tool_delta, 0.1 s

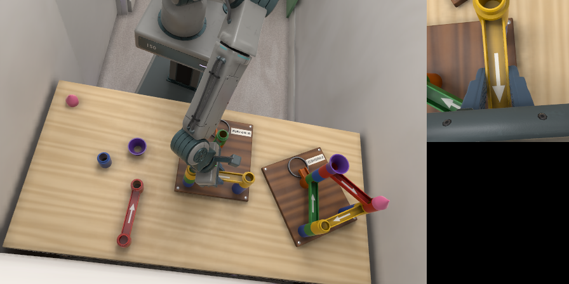R 171 879 247, 48 88 -5, -11 0 -99, 25. Base. Camera 1769, 16 92 37, 99 -17 0

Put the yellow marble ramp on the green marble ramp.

R499500502500500499490 B500500500
